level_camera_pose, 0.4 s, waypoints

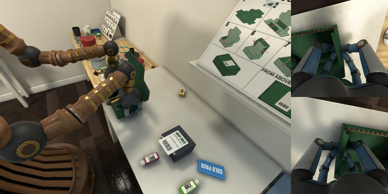R -71 631 519, 0 100 0, 12 0 99, 8, tips 0 -15 173, 13 4 172, 1 13 172, -13 -6 170. L -172 618 712, 0 100 0, -89 0 45, 14, tips 0 19 171, 18 -5 172, 4 -15 171, -19 4 170. Base. Camera 651, 2 70 72, 100 -3 0
R482658380500600500512500599008t500500500i500500500m500500500r500500500 L457654428500600500411500545014t500500500i500500500m500500500r500500500 B500500500

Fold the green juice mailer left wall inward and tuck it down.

R482660380500600500513500599000t500509495i486496492m499486491r511506494 L457654428500600500416500554000t499497499i487507494m499511494r513491493
